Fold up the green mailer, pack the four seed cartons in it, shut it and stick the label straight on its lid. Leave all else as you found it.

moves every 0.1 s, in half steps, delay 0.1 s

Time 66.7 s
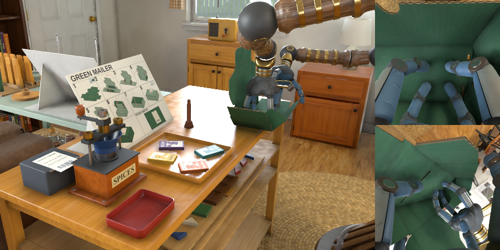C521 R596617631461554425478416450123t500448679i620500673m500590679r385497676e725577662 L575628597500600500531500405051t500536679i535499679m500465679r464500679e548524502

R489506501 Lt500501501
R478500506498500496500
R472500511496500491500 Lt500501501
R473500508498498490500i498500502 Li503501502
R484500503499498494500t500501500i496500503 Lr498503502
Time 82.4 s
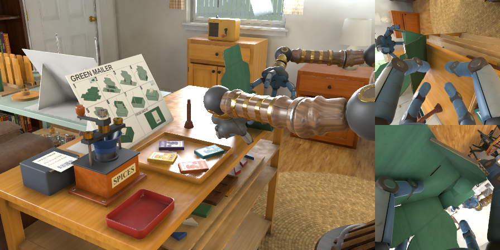C521 R590618633463555425476416451121t500449679i606499677m500590679r395499679e718576664 L547614539536558574546558432050t500535679i535500679m500465679r465500679e591556411

R501492497
R502492499
Rt500505499
Rt500512495 L502500499
Rt500514495r500502500
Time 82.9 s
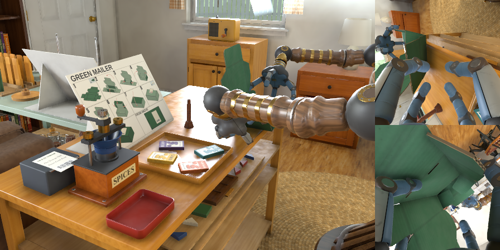C521 R590617633463554425476416451121t500449678i605500677m500590679r396499679e718576664 L547614539536558573546558432050t500535679i535500679m500465679r465500679e591556411

Rt500504498
Rt500496502
R504500500t500493503r501500500
hold
hold
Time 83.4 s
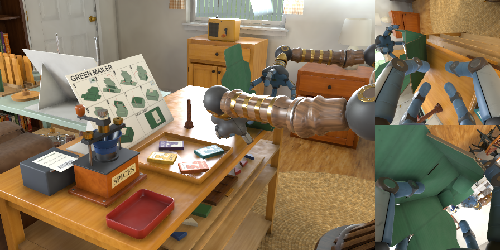C521 R591617633463554425476416451121t500450678i605500677m500590679r396500679e718576664 L547614539536558573546558432050t500535679i535500679m500465679r465500679e591555411

R502500499
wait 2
Rt500498501i485501503r509500501
hold
Rr508501501
Ri494500501
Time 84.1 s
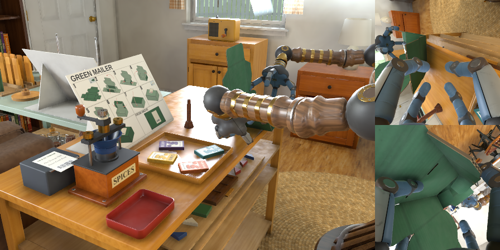C521 R591617633463554424476416451123t500448679i595500679m500590679r402500679e718576664 L547614539536558573546558432050t500535679i535500679m500465679r465500679e591556411

Rr504502501
Ri497499500
hold
hold
hold
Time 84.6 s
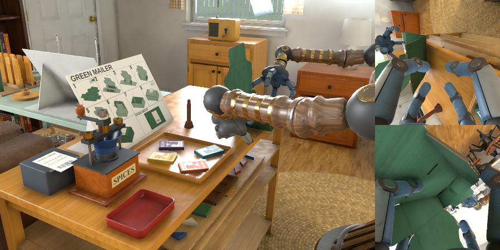C521 R591617633463554425476416451123t500448679i594500679m500590679r403501679e718576664 L547614539536558574546558432050t500535679i535500679m500465679r465500679e591556411

Ri492500500r508499500
Ri491500500
Ri489500500
Ri488500500
Ri487499500
hold
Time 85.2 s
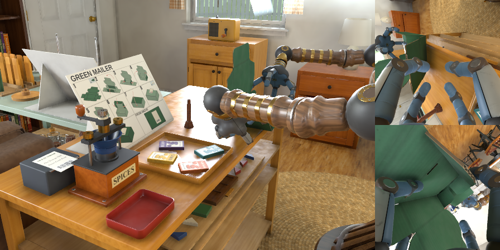C521 R591617633463554424476416451123t500448679i586500679m500590679r407499679e718576664 L547614539536558574546558432050t500535679i535500679m500465679r465500679e591556411

hold
hold
hold
hold
R509500496e506498504
R513502494
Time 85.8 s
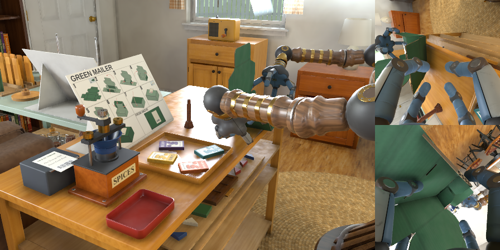C521 R591617633463554424476416451123t500447679i582500678m500590679r406499679e719576664 L547614539536558573546558432050t500535679i535500679m500465679r465500679e591556411

R512506497
R506510499
R502514499
R502514499
Ri508500501
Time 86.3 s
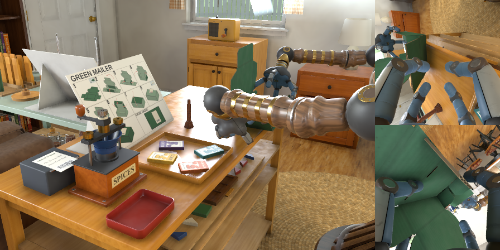C521 R592618632463554425476416451121t500449679i581501678m500590679r406501679e720577664 L547614539536558574546558432050t500535679i535500679m500465679r465500679e591556411

Ri511499500
R501506497t500495501i513498499
Rt500493501i510498499
Rt500491501i503498500
Rt500489501i495500501
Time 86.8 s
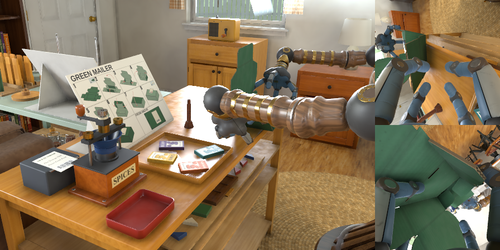C521 R592619632463555425476416451120t500451678i596499678m500590679r406501679e720577664 L547614539536558574546558432050t500535679i535500679m500465679r465500679e591556411

hold
R500502500
R496494502
R495490503
R496492502t500501502i493502501
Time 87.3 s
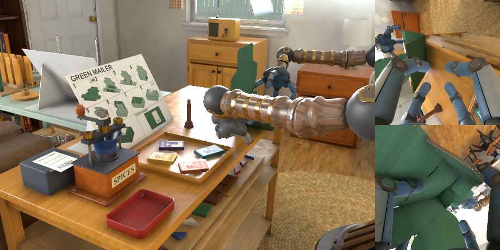C521 R592618632463555425476416451125t500446678i593498679m500590679r407499679e719576664 L547614539536558574546558432050t500535679i535500679m500465679r465500679e591556411

Rt500508501i488505501
Rt500513500i486506501
Rt500506499i486506500
Rt500498500i488503500
Rt500493500i493499500
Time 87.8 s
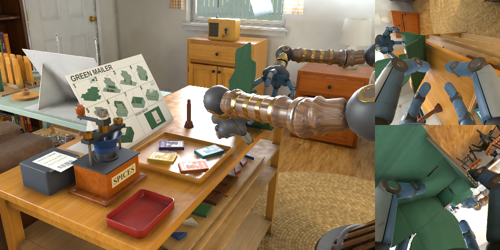C521 R591617632463554425476416451116t500455678i583504679m500590679r407499679e719576664 L547614539536558574546558432050t500535679i535500679m500465679r465500679e591556411

hold
hold
Ri504501500r510501500
Ri506502500r513501501
Ri507503499r516502501
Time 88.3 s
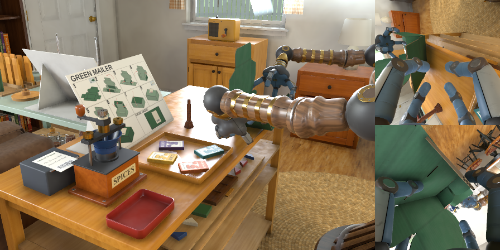C521 R591617632463554425476416451123t500448679i585503679m500590679r409500679e719576664 L547614539536558573546558432050t500535679i535500679m500465679r465500679e591556411

Ri502503500r518502501
Ri495502500r516502500
Ri487501501
hold
hold
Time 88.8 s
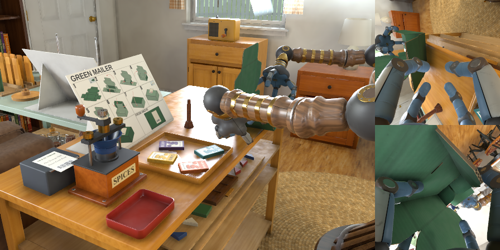C521 R591617632463554425476416451122t500449678i590505678m500590679r422501679e719576664 L547614539536558574546558432050t500535679i535500679m500465679r465500679e591556411

Ri492498501r490499499
Ri487497501r484498498
Ri483496501r481498497
Ri483498501r486498498
Ri488500501r498500500
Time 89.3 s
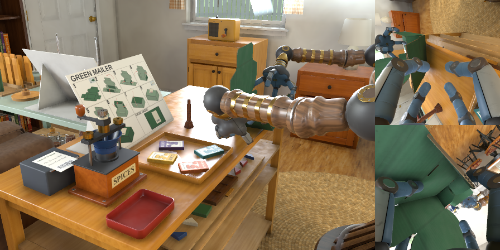C521 R591617632463554425476416451122t500448679i579501679m500590679r403499677e719576664 L547614539536558574546558432050t500535679i535500679m500465679r465500679e591556411

Ri497504500r513501502
hold
R502502499
R502506499
R502510499
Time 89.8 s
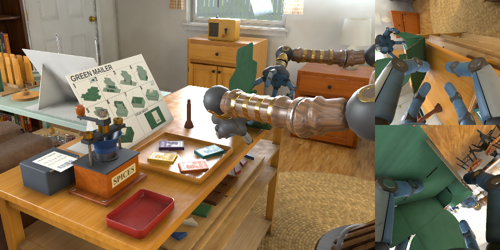C521 R591617632463554425476416451123t500448679i578504679m500590679r407499677e719576664 L547614539536558573546558432050t500535679i535500679m500465679r465500679e591556411

R502514499
R502514499
R502510499t500498501i510498499
Rt500495502i514496499
Rt500492502i518494498
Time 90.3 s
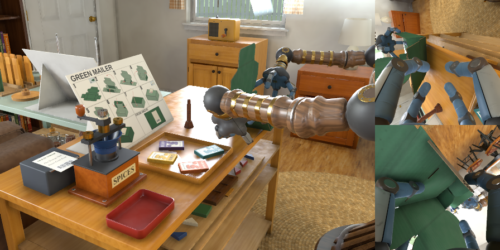C521 R591619633463555425476416451119t500452678i583505679m500590679r409501678e719577664 L547614539536558574546558432050t500535679i535500679m500465679r465500679e591556411

Rt500489503i511494498
Rt500487503i499496500
Rt500484503i486501501
hold
hold
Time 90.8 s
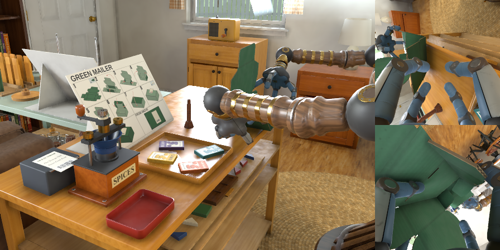C521 R591619633463555425476416451120t500450678i592499678m500590679r409500678e719577664 L547614539536558574546558432050t500535679i535500679m500465679r465500679e591556411

Rt500497501i494501501r506500501
Rt500497500i497501500r507500501
hold
Rt500494500i498500500 L503504507498500501500t500504500i503500500m500496500r497500500
Rt500492501i498499500 L507522534496502502500t500509500i509500500m500491500r491500500
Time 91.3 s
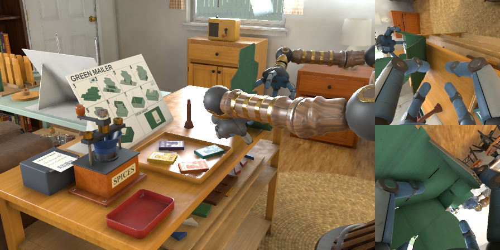C521 R591619633463555425476416451119t500452677i587501678m500590679r409501678e719577664 L547615539536558573546558432050t500535679i535500679m500465679r465500679e590556412

Rt500490502 L511532561496504502500t500509500i509500500m500491500r491500500
L517506565504504498500m500493500r493500500e474512539
L521472554511502495500e488508521
Rt500496503 L526456545
Rt500495504 L528452549501500502500
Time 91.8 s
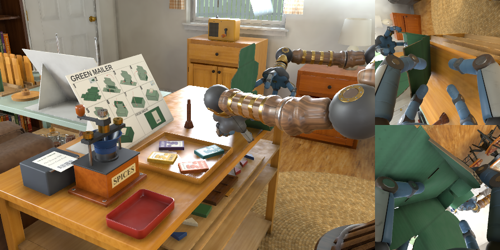C521 R591619632463554425476416451120t500451677i588500677m500590679r409501678e719577664 L551614553539555574545559433069t500544679i544500679m500456679r456500679e585558419

Rt500493504 L527454552495500504500
Rt500491504 L529458553493500503500
Rt500488503 L529466553491500504500e457466522
Rt500485502 L528476551491500504500e455464526
L526484545494500505500e462472527
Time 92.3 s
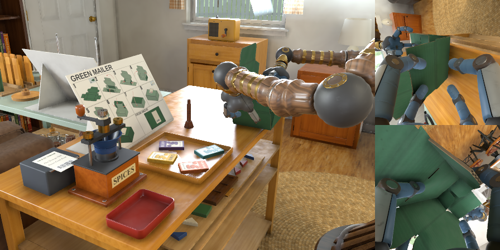C521 R591619633463555425476416451119t500452679i588500678m500590679r410501678e719577664 L558603567537561570543556429069t500544679i544500679m500456678r456500679e575550425

L524490542495500504500
L522498536
L520504533504500498500m500499501
L519510531m501499501
L515518528504500498500
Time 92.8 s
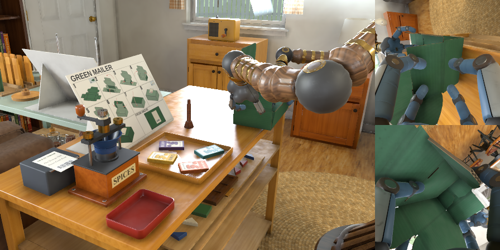C521 R591619633463555425476416451120t500451679i588500678m500590679r410500678e719577664 L563602578536563569542555428069t500544679i544500679m499456679r456500679e571550431

L513530523500500500500
L512538516493500503500m501498501e486498522
L511536515482500509500e465470530
L509530514476500514500e450448539
L508520512470500516500m498501500
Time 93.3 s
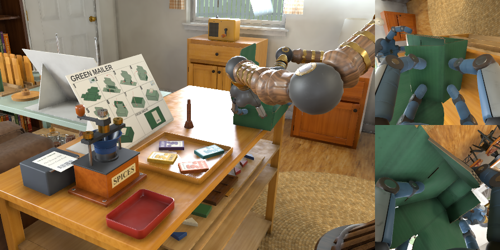C521 R591619633463555425476416451120t500450679i588500678m500590679r410500678e719576664 L566610583534569564540551424072t500544679i544500679m502453680r456500679e565547438

L507512510466500516500m497502500
L508508512467500518500
Rt500496500 L508508512467500518500m498502499
Rt500495500 L507510510467500518500
Rt500493500 L506512508464500517500e459442595
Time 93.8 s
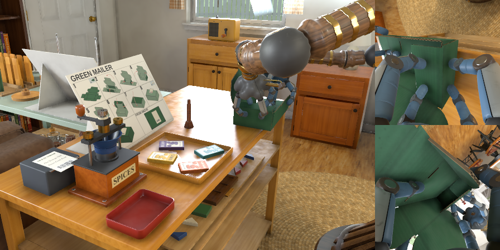C521 R591619633463555425476416451119t500451678i587500678m500590679r410501678e719577664 L567613585521589541534533412069t500544679i545500679m500456679r455500679e551530456

Rt500491501 L506512508464500517500e465444603
Rt500488502 L506514508467500518500e475454607
Rt500487503i496500500 L505516506467500518500
L504518505467500515500
L504524505473500513500m499499501
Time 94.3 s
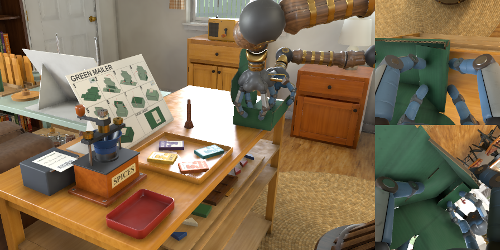C521 R591619632463554425476416451120t500451677i586500677m500590679r410501678e719577663 L568617586505599511531509405069t500544679i545500679m500456678r455500679e545519482

L504530503482500509500
Rt500496503 L502534499491500504500
Rt500495503 L502534495
Rt500493504 L500522496
Rt500490503 Lm500501500
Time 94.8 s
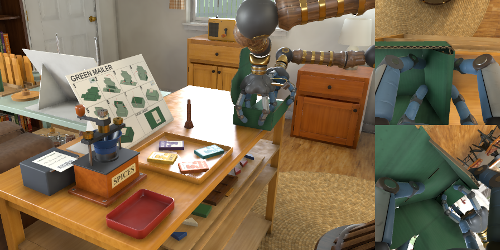C521 R591619633463555425476416451118t500452678i585500677m500590679r410501678e719577664 L568624586500600500531500405071t500544679i545500679m499454679r455500679e546521490

Rt500487503r506498501
Rt500484502
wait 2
L501502497
L500502496m500502499
Li500501500
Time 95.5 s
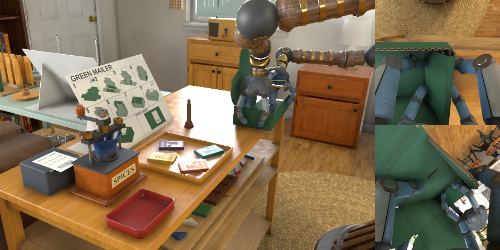C521 R591619633463555425476416451120t500451678i585500677m500590679r410500678e719577664 L568625586500600500531500405071t500544679i545499679m500454679r455500679e546521490

hold
hold
L500502496t500496500m500501500r503500500e499494503
L498504492t500495500r505500500
L497506493t500495500m499500500
L498508492t500495500m499500500r505500500
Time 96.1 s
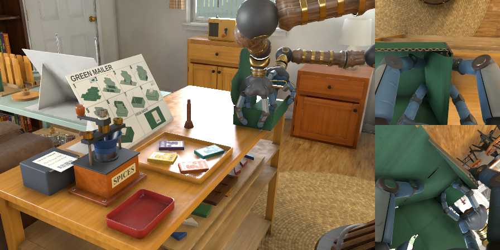C521 R591619633463555425476416451120t500451678i585499677m500590679r410500678e719577664 L567625585500600500531500405066t500541679i545499679m501455679r458500679e546520489

L498508490t500495500r505500500
L498506490t500495500r505500500
L497506493t500495500r505500500
L497506493t500495500r505500500
Lt500495500r505500500
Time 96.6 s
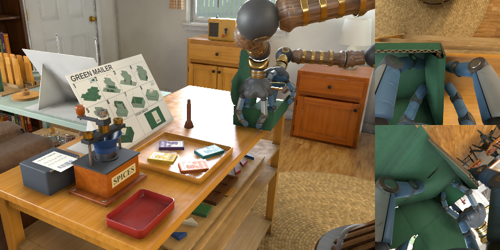C521 R591619633463555425476416451120t500450678i585499677m500590679r410500678e719577664 L566626584500600500531500405059t500533679i545500679m500455679r465500679e546521487

Lt500495500r505500500
Lt500495500r505500500
Lt500495500r505500500
L501502497505500497500t500495500r505500500
L500500496511500495500t500495500r505500500
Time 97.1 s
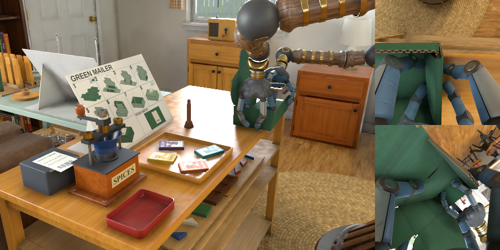C521 R591619633463555425476416451120t500451678i585499677m500590679r410500678e719577664 L566626583501600501531500405051t500525679i545500679m500455679r472500679e546522486

L499500494513500494500t500495500r505500500
L498500496513500494500t500495500r505500500
L498500496513500494500t500494500r506500500
L500500496513500494500t500499500r506500500
L501500497509500496500t500500499r506500500
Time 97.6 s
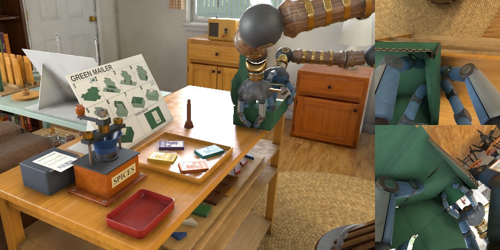C521 R591619633463555425476416451120t500450678i585499677m500590679r410500678e719577664 L566626583506599512531509405046t500520680i546500679m500454679r479500680e547525475

L499500498505500497500t500492496i491501497m500510497r509500495
L502500499t500480489i474500490m500527489r524500484
Lt500472483i461500481m500539481r536499473
Lt500472481i461501479m498538479r535498472
L501500502t500471479i463505479m495537479r534495473
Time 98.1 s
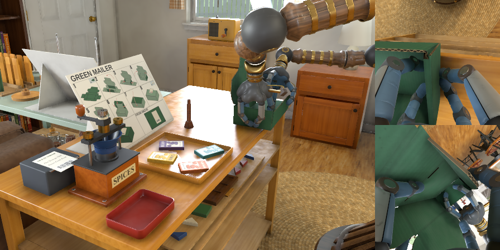C521 R591619633463555425476416451120t500450678i585499677m500590679r410500678e719577664 L566626582508599515531512406027t500513677i534496675m504467675r489503675e547526473

Lt500474481i476507487m494524487r532496474
Rt500497501 Lt500475482i481506489m495520489r534499473
Lt500481487i485504492m496515492r527499481
Rt500496500 Lt500493496i495501497m499505497r510500494
Rt500493501 Lt500501499i500500499m500500499r500500499
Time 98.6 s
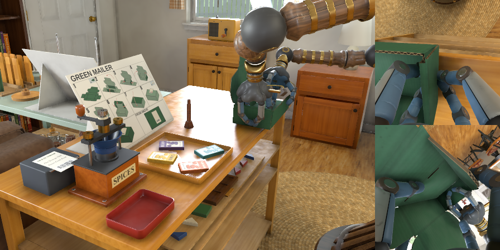C521 R591619633463555425476416451119t500451678i585500677m500590679r410500678e719577664 L566626582507599514531511406012t500510675i522497670m503478671r490501674e547525474

Rt500491501 Lt500501499i501500499m500499499r499500499
Rt500489502 Lt500501499i502500499m500498499r498500499
Lt500501499i502500500m500497500r498500500
Lt500507500i508501502m499491502r492500501
Lt500521501i517502506m498483506r483499503
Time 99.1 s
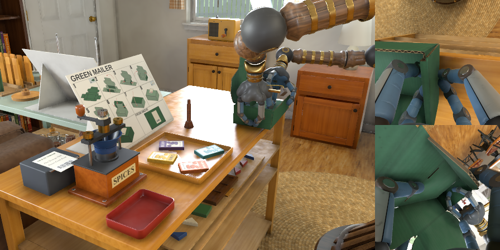C521 R591619633463555425476416451120t500450677i585500677m500590679r410500678e719577664 L566626583508599515531512406019t500514676i525496670m504475670r487501674e547526474

Lt500524502i518503507m497483507r480499504
Rt500496503 Lt500516503i513502506
Rt500495504 L502498499t500504502i506502503m498495503e497492508
Rt500494504 L502476499495500503500i501501502m499499502r497500501
Rt500491504 L500452500489500505500i499501501m499502501
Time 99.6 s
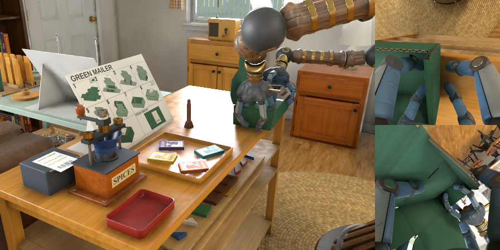C521 R591619633463555425476416451118t500452678i585500677m500590679r410500678e719577664 L566625583508599515531512406059t500536679i543500678m501457678r466500678e546523475

Rt500487503 L503440501486500507500i497500501m500503501
Rt500484501 L503440501486500507500i496500500m500504500e488448536
L503442501486500507500i495500500m500504500e490446540
L498446496487500506500i495500500m500505500e494454534
L485468483491500504500i495500500m500504500e496470506
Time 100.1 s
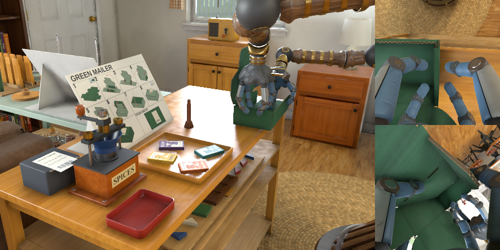C521 R591619633463555425476416451120t500451678i585499677m500590679r410499678e719577664 L566609583501600503531502405054t500535679i539500679m500461679r466500678e544510483

L472492469m500503500e499490478
L479512474e500502476
L495522489
L502522499
L502518499
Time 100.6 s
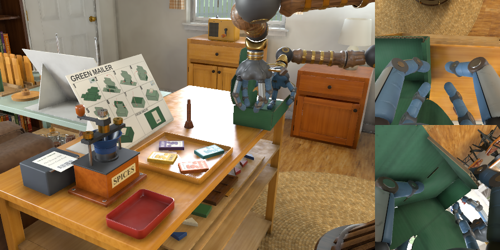C521 R591619633463555425476416451121t500450678i585499677m500590679r410499678e719577663 L562608578500600500531500405050t500535679i534501678m499466678r466500678e544509480

L501522497
L500526496i502498502m502498502
Rt500497501
Rt500497502 Li503497503m503497503
Rt500496502 Li504496503
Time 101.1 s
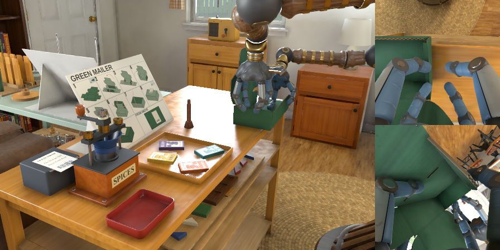C521 R591619633463554425476416451120t500451678i584500677m500590679r410499678e719577663 L562609579501600502531501405048t500535679i533502677m498467677r466500678e544510479

Rt500493503 Lm504496503
Rt500490503r506499501 L500520496i504495504m504496504
Rt500487503 L501504497i505495504m504495504
L502488504496502502500i505495504m504495504
L509488524
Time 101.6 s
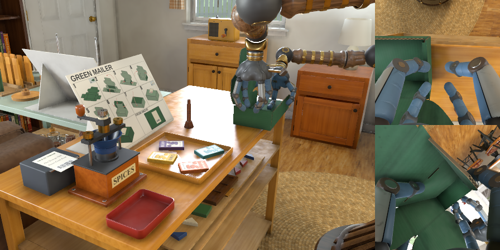C521 R591619633463555425476416451119t500452678i584500677m500590679r410500678e719577664 L562608579501600501530501405051t500535679i536498681m502464680r466500678e544510480

L516494539i500500499m500499500e501494553
L514514529i498502498m498502498
L504530509i497503498
L501550497
L498562496
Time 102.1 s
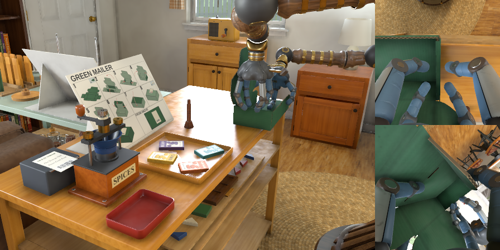C521 R591619633463555425476416451120t500451678i584500677m500590679r410499678e719577664 L564613585500600500530500405050t500535679i535500679m501465679r466500678e544513487

L501570497e507536510
L500566500
L502554499
R502506499 L501540497
R508496512500502500500 L503530496
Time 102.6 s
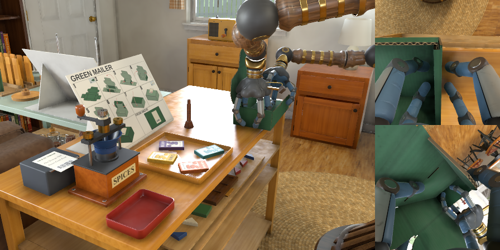C521 R591619633463555425476416451120t500451679i584500677m500590679r410499678e719576664 L564628585500600500530500405050t500535679i534501679m500466678r466500678e546522489

R515486531500504500500e512488512 L500524496
R523484549e517484516 L499524494
R527484558500502500500t500506498e517484516 L499524494
R533486564i498500500e517482516 Li502498502
R535488570t500507498e516480519 Li502497502
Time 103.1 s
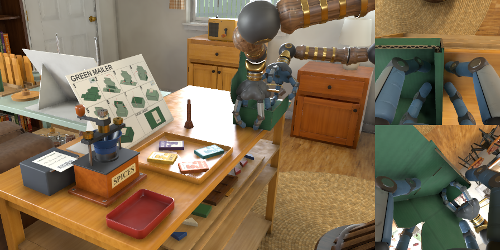C521 R597615646461555426475416451123t500447679i584500677m500590679r414499679e724573667 L564628586501600502530502405049t500535679i533502677m499467677r466500678e546523488

R538488571r505500501e513478518 Li503496503m502497503
R534490563t500499500r505500500e510480517 Lm503497503
R521494539r504500500e504486514
Li504495503m503496503
Lm504496503
